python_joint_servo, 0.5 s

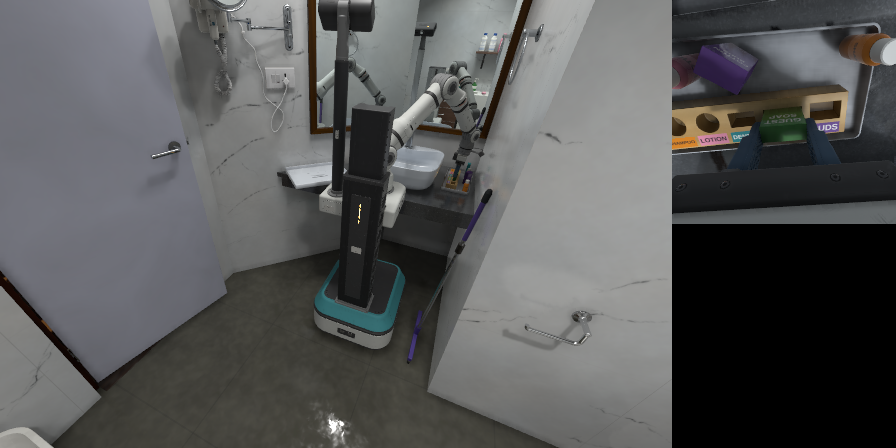R joints 39 44 93 4 48 52, 506 -348 796, -3 9 -100, -100 7 4, 44. Torso joints 427. Base. Camera -1141 -257 1434, 77 30 -56, 38 -93 3
arm.servo_j([0.683, 0.760, 1.623, 0.066, 0.844, 0.910])
arm.gripper.move(0.044)
torso.move(0.427)
base.move(0.000, 0.000, 0.000)

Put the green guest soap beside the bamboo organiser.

arm.servo_j([0.663, 0.741, 1.703, 0.012, 0.706, 0.967])
arm.gripper.move(0.038)
